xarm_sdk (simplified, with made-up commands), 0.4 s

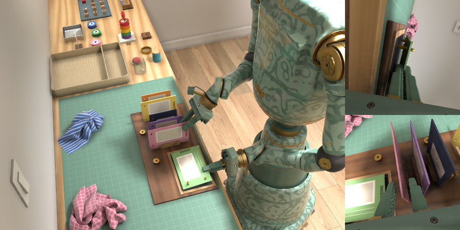R 428 -42 104, 70 0 -71, 0 -100 0, 24. L 399 135 31, 99 0 -11, 11 0 99, 2. Base. Camera 678 912 1125, -15 -70 -70, -96 26 -5
right.set_servo_cartesian([428.2, -42.2, 104.4, 180.0, -44.7, 0.2])
right.set_gripper_position(187)
left.set_servo_cartesian([399.3, 135.0, 31.4, 96.3, 0.0, 90.2])
left.set_gripper_position(15)
base.move(0.0, 0.0, 0.0)

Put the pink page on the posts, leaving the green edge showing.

right.set_servo_cartesian([428.4, -42.2, 109.4, 180.0, -44.7, 0.2])
right.set_gripper_position(2)
left.set_servo_cartesian([398.8, 135.2, 31.8, 96.2, 0.0, 90.2])
left.set_gripper_position(1)
